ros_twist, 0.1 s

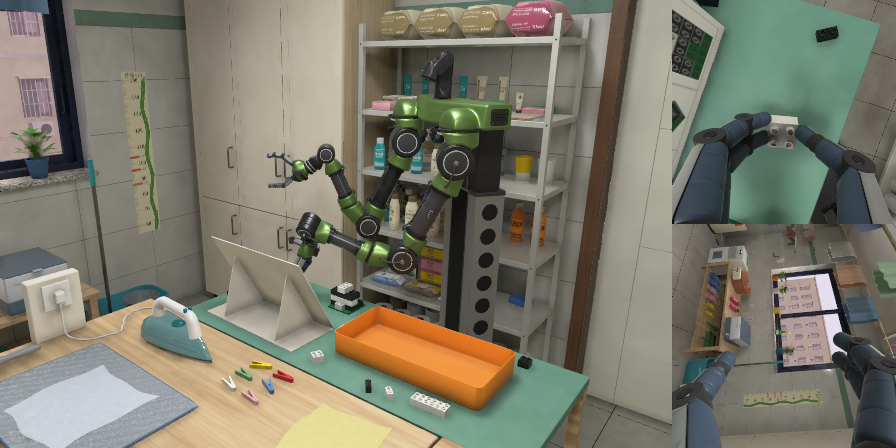R 608 -355 405, 97 -24 0, 0 0 100, 106, tips 0 -63 146, 12 61 147, -12 61 147. L 559 -52 65, 31 -16 -94, -64 -76 -9, 25, tips 0 20 144, 12 -22 146, -12 -22 147. Base. Camera 889 1830 840, -23 -93 -29, -97 25 0

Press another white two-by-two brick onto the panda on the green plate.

right_twist: {linear: {x: 0.000, y: 0.000, z: 0.000}, angular: {x: 0.00, y: 0.00, z: 0.00}}
right_gripper: {position: 0.106}
right_thumb: {thumb_x: 0.000, thumb_y: 0.000, thumb_z: 0.000}
right_index: {index_x: 0.000, index_y: 0.000, index_z: 0.000}
right_middle: {middle_x: 0.000, middle_y: 0.000, middle_z: 0.000}
left_twist: {linear: {x: -0.070, y: 0.112, z: 0.049}, angular: {x: 0.50, y: -1.27, z: -1.35}}
left_gripper: {position: 0.010}
left_thumb: {thumb_x: 0.000, thumb_y: 0.000, thumb_z: 0.000}
left_index: {index_x: 0.000, index_y: 0.000, index_z: 0.000}
left_middle: {middle_x: 0.000, middle_y: 0.000, middle_z: 0.000}
cmd_vel: {linear: {x: 0.000, y: 0.000}, angular: {z: 0.00}}
